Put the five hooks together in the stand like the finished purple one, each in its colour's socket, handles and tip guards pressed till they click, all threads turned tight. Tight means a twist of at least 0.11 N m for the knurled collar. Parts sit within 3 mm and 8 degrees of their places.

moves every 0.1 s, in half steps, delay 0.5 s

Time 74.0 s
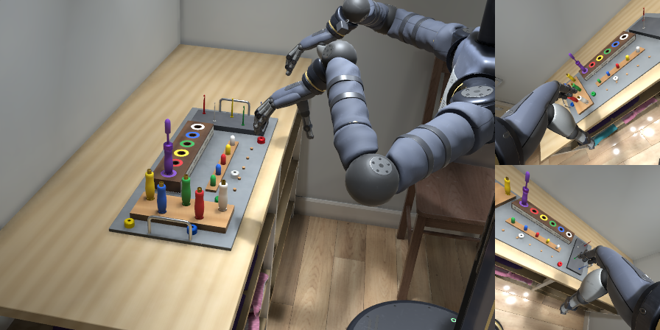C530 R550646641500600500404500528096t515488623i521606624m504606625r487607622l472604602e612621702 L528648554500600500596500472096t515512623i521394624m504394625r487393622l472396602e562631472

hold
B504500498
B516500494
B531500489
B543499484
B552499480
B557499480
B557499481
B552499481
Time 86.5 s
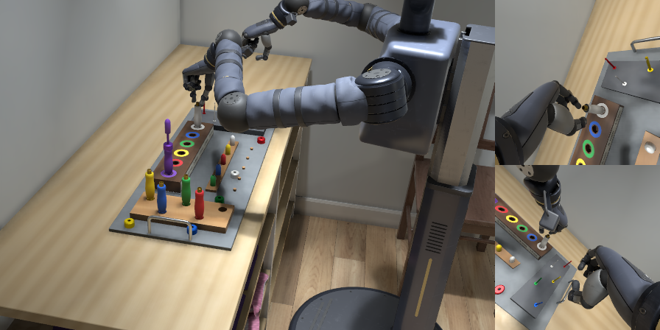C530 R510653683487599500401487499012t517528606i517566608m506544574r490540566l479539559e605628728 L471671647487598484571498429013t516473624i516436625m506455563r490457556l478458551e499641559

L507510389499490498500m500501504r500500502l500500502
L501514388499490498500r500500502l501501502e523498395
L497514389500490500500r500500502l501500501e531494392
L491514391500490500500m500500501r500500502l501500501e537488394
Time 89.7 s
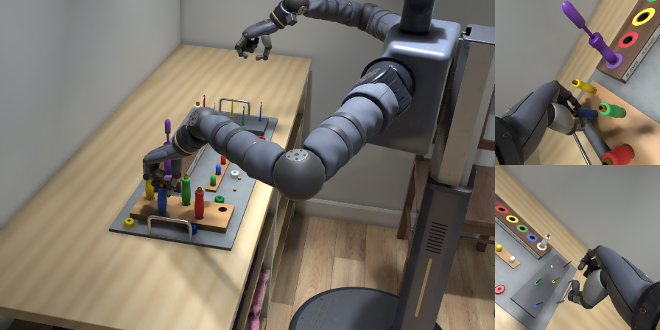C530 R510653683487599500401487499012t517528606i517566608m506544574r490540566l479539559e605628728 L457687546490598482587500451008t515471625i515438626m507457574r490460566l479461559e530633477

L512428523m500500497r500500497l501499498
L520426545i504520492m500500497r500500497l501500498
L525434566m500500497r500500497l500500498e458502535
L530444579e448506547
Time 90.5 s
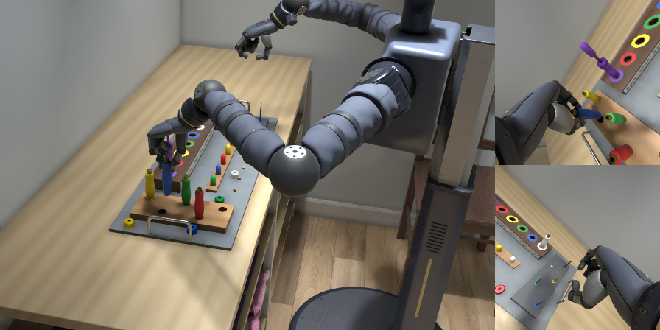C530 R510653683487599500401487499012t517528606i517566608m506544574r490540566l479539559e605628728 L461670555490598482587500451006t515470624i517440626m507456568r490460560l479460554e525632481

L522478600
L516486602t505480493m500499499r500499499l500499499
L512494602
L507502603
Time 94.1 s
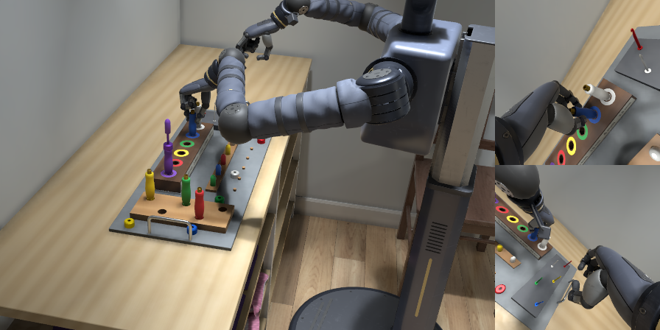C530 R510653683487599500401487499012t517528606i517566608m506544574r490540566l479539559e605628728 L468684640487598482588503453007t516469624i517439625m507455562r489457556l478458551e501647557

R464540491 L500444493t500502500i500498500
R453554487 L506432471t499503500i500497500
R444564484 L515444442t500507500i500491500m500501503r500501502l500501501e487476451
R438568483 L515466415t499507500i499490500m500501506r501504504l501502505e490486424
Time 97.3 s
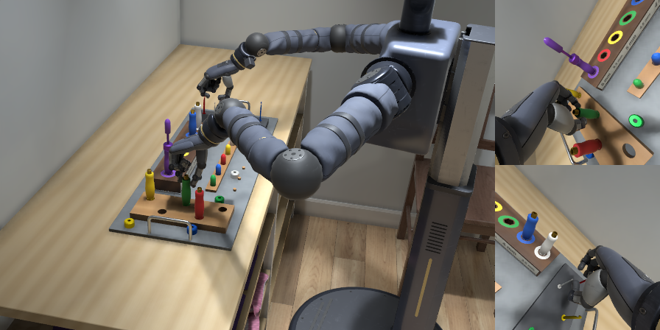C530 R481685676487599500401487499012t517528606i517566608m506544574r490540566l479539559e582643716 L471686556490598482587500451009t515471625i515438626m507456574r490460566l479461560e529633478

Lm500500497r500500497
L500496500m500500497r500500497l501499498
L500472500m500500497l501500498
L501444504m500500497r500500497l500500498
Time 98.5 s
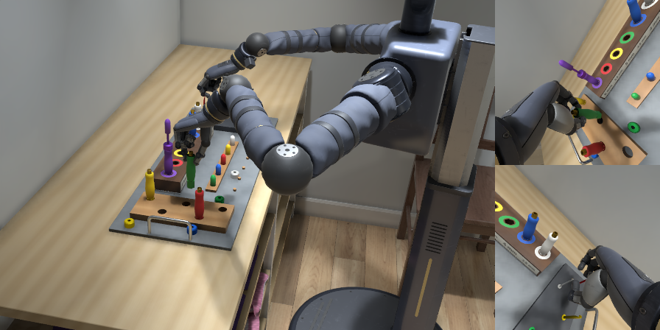C530 R481685676487599500401487499012t517528606i517566608m506544574r490540566l479539559e582643716 L475670569490598482587500451007t515470624i516440625m507456565r490460558l479460553e520634485

L489506609t503480493r500499499e462508608
L478510607
L466512603
L457518595
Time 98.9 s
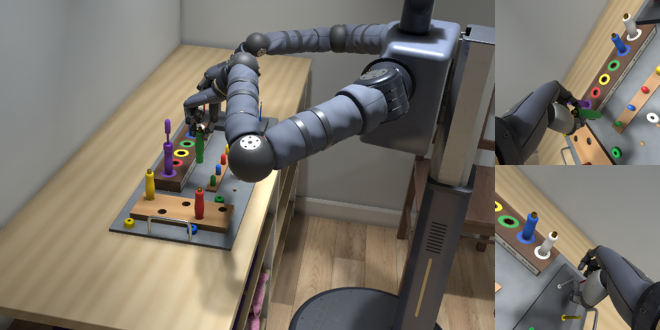C530 R481685676487599500401487499012t517528606i517566608m506544574r490540566l479539559e582643716 L477668593490598482587500451008t515470624i516440625m507455563r490459557l478459552e505641508

L458522572r500499499
L463522548
L476514522
hold
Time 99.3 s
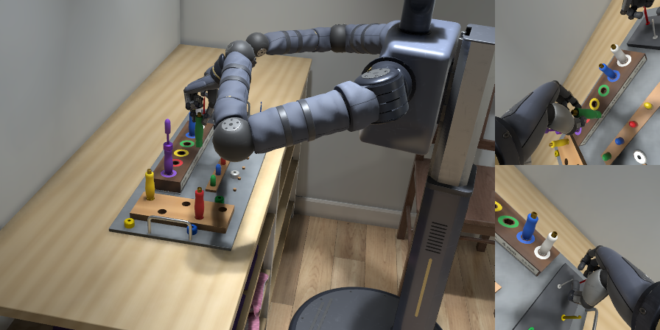C530 R481685676487599500401487499012t517528606i517566608m506544574r490540566l479539559e582643716 L471670617490598481587500451007t516470624i516440625m507455563r490458556l478459551e499642532

hold
hold
L497504500499488498500
L497508500498478497500
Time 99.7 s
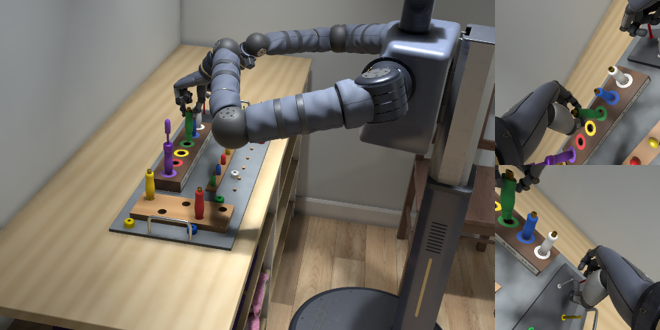C530 R481685676487599500401487499012t517528606i517566608m506544574r490540566l479539559e582643716 L465674626490598481587499451007t516470624i516440625m507455563r490457556l478459551e498643543

L498508501499482498500
L500510500
L500512497
L500514497
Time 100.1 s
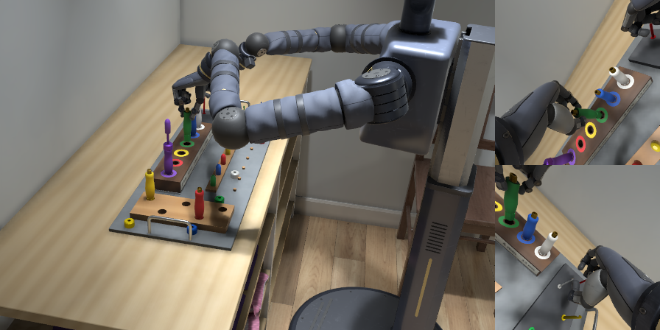C530 R481685676487599500401487499012t517528606i517566608m506544574r490540566l479539559e582643716 L465674625491598481589499454007t516470624i516440625m507455563r490457556l478459551e498643544

L500518500
L500522500e500504497
L500522500
L500526500
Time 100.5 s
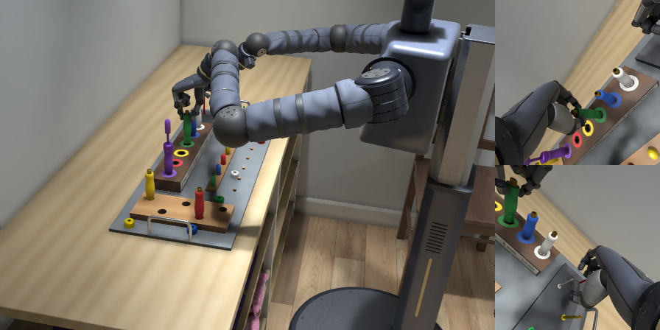C530 R481685676487599500401487499012t517528606i517566608m506544574r490540566l479539559e582643716 L465677625493598480592498461007t516470624i516440625m507455563r490457556l478459551e499645546

L500528500
L500532497
L500538497
L500538497
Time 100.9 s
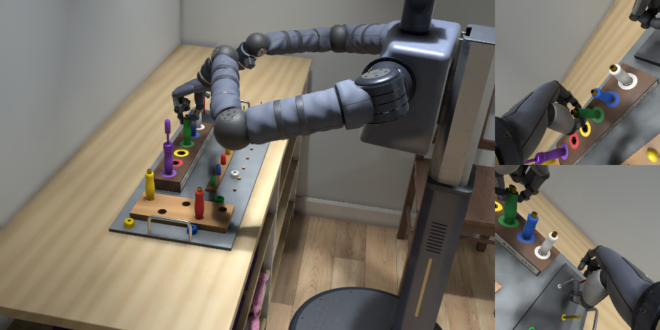C530 R482685676487599500401487499012t517528606i517566608m506544574r490540566l479539559e582643716 L465680625493598480592499461007t515470624i516440625m507455563r490457556l478459551e499646546

L500538497t503480494
L499534496
hold
hold
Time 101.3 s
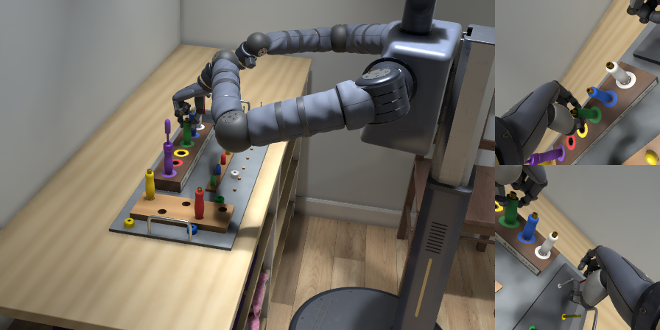C530 R482684676487599500401487499012t517528606i517566608m506544574r490540566l479539559e582643716 L465683626492598481592500461007t514470624i516440625m507455563r490457556l478459551e500647546

L499516496t502490498i502510497
L499502496t500499500i500501500
L500474497t500501500i500499500
L500442493t500502500i500497500
L500418473t500503500i500497500e488458479
L500416448500502500500t500508500i500491500m500500502r500501502l500501502
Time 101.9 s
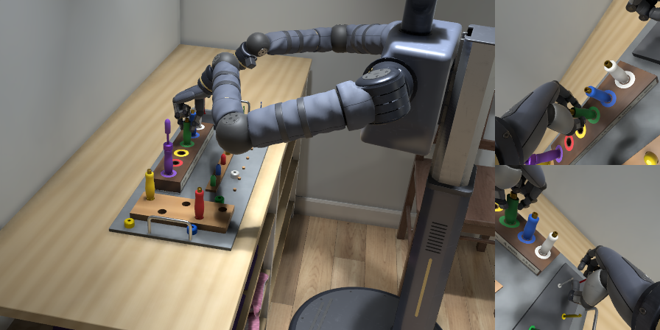C530 R482685676487599500401487499012t517528606i517566608m506544574r490540566l479539559e582643716 L465684626492598481592500461008t514470624i516440625m507455563r490457556l478459551e500648546

L494430423i499490500m500502506r500503503l500501504
L488448408502502499500m500501506r500502506l500501503
L481464398500504500500m499500506r500501504l501501505
L479478395m499500505r500500503
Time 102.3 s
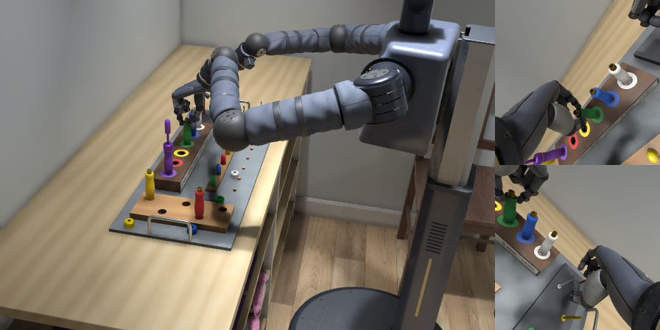C530 R481685676488599500401488499012t517528606i517566608m506544574r490540566l479539559e582643716 L464676624493598480592499461011t515472624i516437625m507455563r490457556l478459551e498643544

L476492394500504500500i500499500m500501504r500500502l501501504
L471506395m500501503r500500502l500500502e535492401
L468520397500504500500m500500502r500500502e542492404
L468534400r500500502l500500501
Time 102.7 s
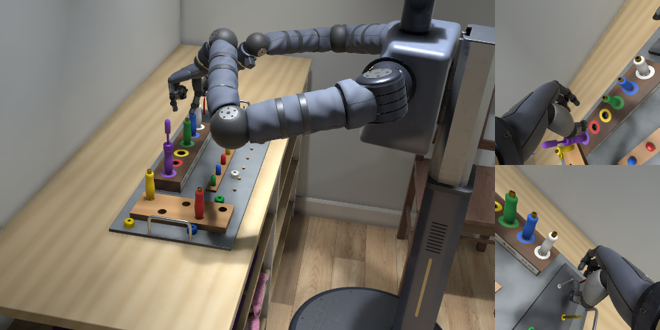C530 R481685676487599500401487499012t517528606i517566608m506544574r490540566l479539559e582643716 L463662607492598481592499460023t514479624i515427625m507456569r490460560l478460555e499638526

L467546406500502500500r500500502
L467554416500502500500
L475556437500502500500
L482550458
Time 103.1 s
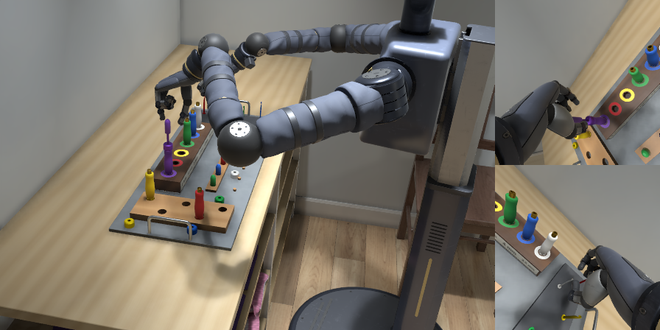C530 R481685676487599500401487499012t517528606i517566608m506544574r490540566l479539559e582643716 L457661583491598481590500457024t514480624i515426625m506457574r490460564l479461559e506636505

L490528480
hold
L501500502
hold
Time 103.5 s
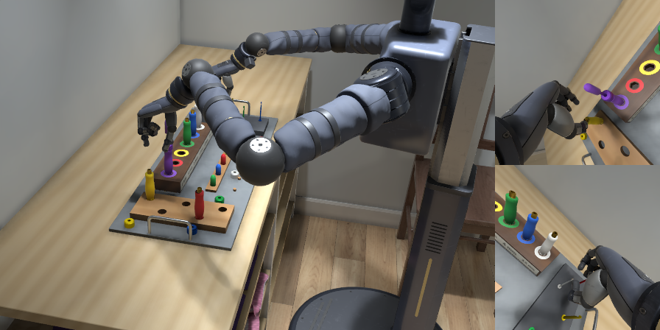C530 R481685676487599500401487499012t517528606i517566608m506544574r490540566l479539559e582643716 L450672564491598481589499455024t514480624i515426625m506457574r490460566l478461560e515637492

hold
hold
L500522500t500496500i500505500
L503544500
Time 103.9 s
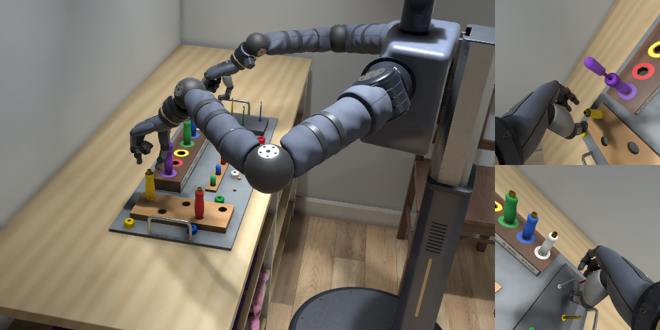C530 R481685676487599500401487499012t517528606i517566608m506544574r490540566l479539559e582643716 L448677560491598481589499455024t514480624i515426625m506457574r490460566l478461560e517638490

L503546500t500496500i500505500
L500536500t500496500i500505500
L500522500i500505500
L501512502t500497500i500505500
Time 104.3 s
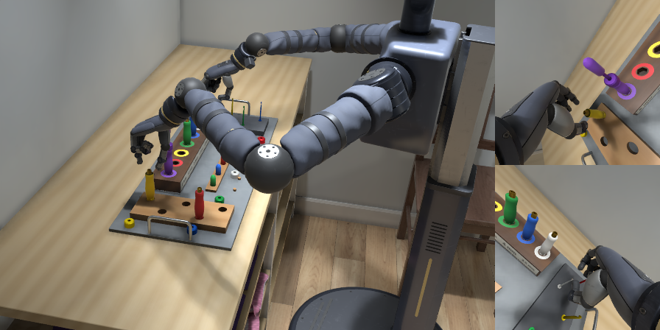C530 R481685676487599500401487499012t517528606i517566608m506544574r490540566l479539559e582643716 L448679560491598481589499455023t515479624i515427625m506457574r490460566l478461560e517638490

Lt500497500i500505500
Lt500496500i500505500
Lt500496500i500506500
Lt500496500i500502500
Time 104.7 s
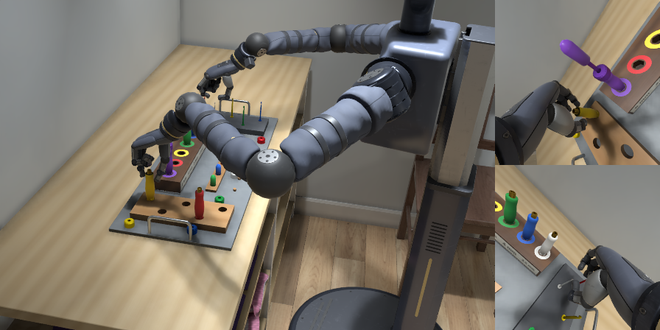C530 R481685676487599500401487499012t517528606i517566608m506544574r490540566l479539559e582643716 L448687560491598481589499455014t515474624i515433625m506457574r490460566l478461560e518641490

Lt501496499i501506498
Lt501489497i502513496m500500497r500499498l501500498
Lt502482494i504519493r500500497l501500497
L500496500t502481494i503519493m500500497r500500497
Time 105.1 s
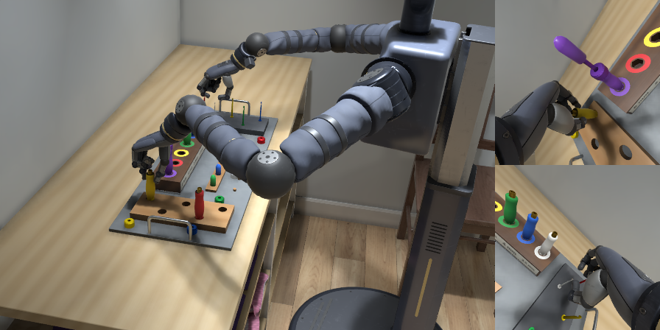C530 R481685676487599500401487499012t517528606i517566608m506544574r490540566l479539559e582643716 L448687560491598481589499455009t515471624i515438626m506457574r490460566l478461560e518641490

L502472499t502479493i503520492m500500497r500500497l501500497
L503442500m500500497r500500497
L516420508m500500497r500500497l500500498e493472497
L531412519m500500497r500500497l500500498
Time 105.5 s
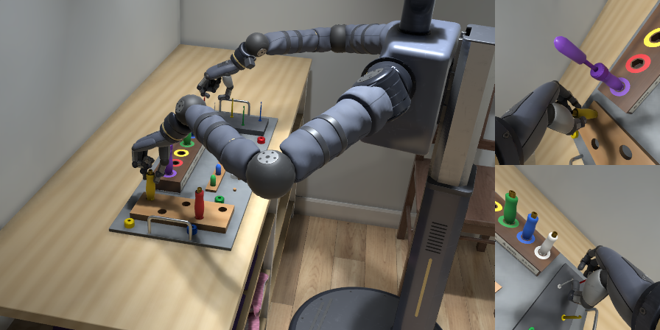C530 R481685676487599500401487499012t517528606i517566608m506544574r490540566l479539559e582643716 L448687560491598481589499455007t515470624i516440625m506456572r490460564l479461558e518641490

L548416532
L557424545m500500497r500499497l500499498
L560434556
L557448570500502500500m500500497l500499498
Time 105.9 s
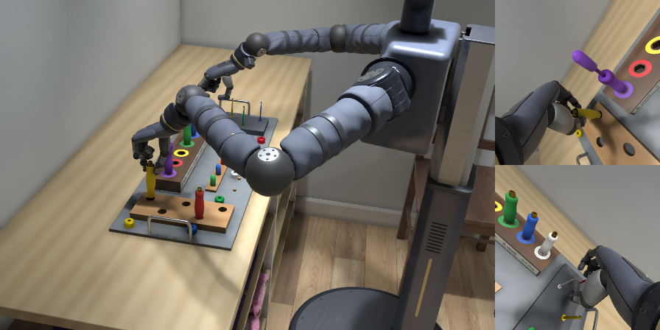C530 R481685676487599500401487499012t517528606i517566608m506544574r490540566l479539559e582643716 L450676561491598481589500455007t515470624i516440625m506456569r490460560l479461555e517637490

L542474586
L524502599m500499498r499499499l500499499e453510585
L502528599e460514588
L486548594
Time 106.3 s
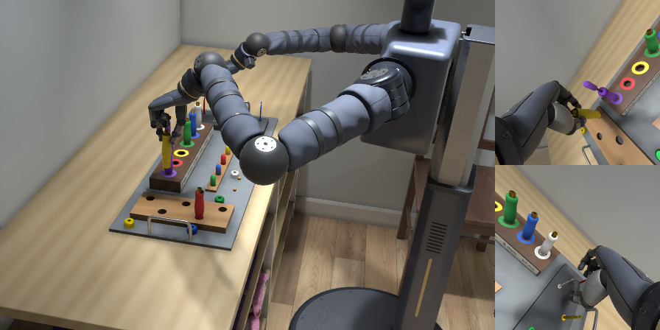C530 R481685676487599500401487499012t517528606i517566608m506544574r490540566l479539559e582643716 L461659570491598481589500455007t515470624i516440625m506456566r491459557l479460553e512634494

L480558588r500498499
L481560583
L486554567
L492544547
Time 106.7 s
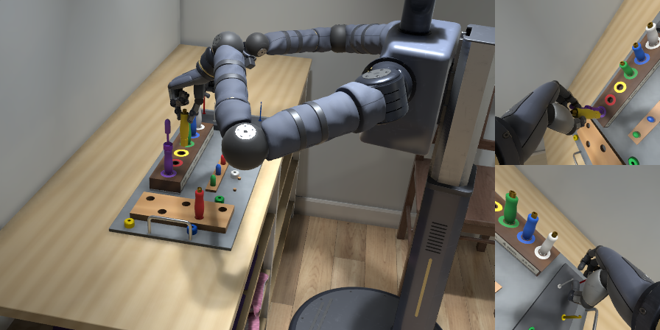C530 R481685676487599500401487499012t517528606i517566608m506544574r490540566l479539559e582643716 L467659590491598481589500454007t515470624i516440625m506455563r490458556l478459551e503636512

L498524524
L500506507
hold
hold
